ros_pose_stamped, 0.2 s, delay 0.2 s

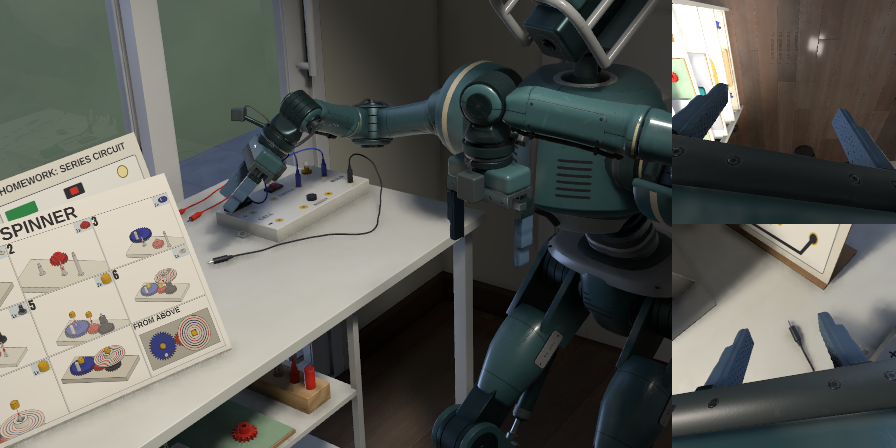R 436 -482 910, 63 -31 -71, -47 -88 -3, 69. L 396 129 1007, 0 0 -100, 0 100 0, 110. Base. Camera 1313 988 1615, -55 -72 -41, -78 63 -6
right_pose: {position: {x: 0.4359, y: -0.4819, z: 0.9097}, orientation: {x: 0.895, y: -0.230, z: 0.374, w: 0.078}}
right_gripper: {position: 0.0688}
left_pose: {position: {x: 0.3959, y: 0.1293, z: 1.0067}, orientation: {x: 0.000, y: -1.000, z: 0.001, w: 0.000}}
left_gripper: {position: 0.1100}
base: {forward: 0.0000, left: 0.0000, turn_left: 0.000}

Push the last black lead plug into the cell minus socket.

right_pose: {position: {x: 0.4276, y: -0.4911, z: 0.8639}, orientation: {x: 0.898, y: -0.120, z: 0.419, w: 0.053}}
left_pose: {position: {x: 0.3959, y: 0.1296, z: 1.0062}, orientation: {x: 0.000, y: -1.000, z: 0.000, w: 0.000}}
base: {forward: -0.0001, left: 0.0000, turn_left: 0.000}
